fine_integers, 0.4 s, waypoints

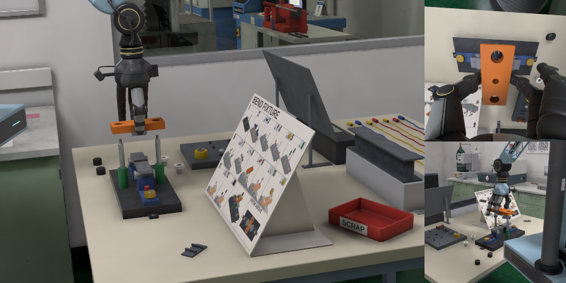R 578 7 202, 0 0 -100, -36 93 0, 51, tips 0 -37 175, 30 94 176, 0 37 178, -30 94 176. Base. Camera 1009 -1709 642, -13 95 -27, 99 12 -4
57766,671,20168,-5703,30860,-28,5055,0,-3731,17546,3034,9417,17594,0,3654,17780,-3034,9413,17643,0,0,0

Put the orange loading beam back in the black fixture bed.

57766,671,16668,-5688,30867,-23,3591,0,-78,16138,3034,9507,17583,0,-1761,15131,-3034,9402,17651,6,-1,1
